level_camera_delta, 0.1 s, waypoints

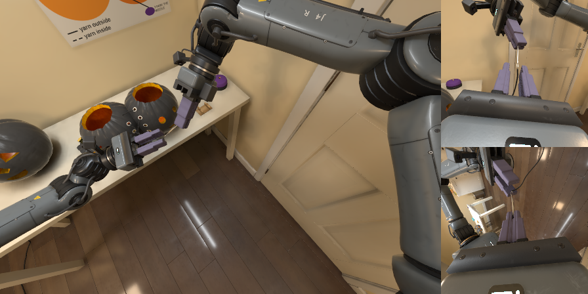R -97 355 254, -43 69 -58, 41 72 56, 2. L -169 409 238, 92 -20 33, 36 13 -93, 22. Base. Camera 632, 0 89 46, 100 0 0

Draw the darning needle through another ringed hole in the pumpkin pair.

R500499499500501500498 L506495502499500500500 B500500500
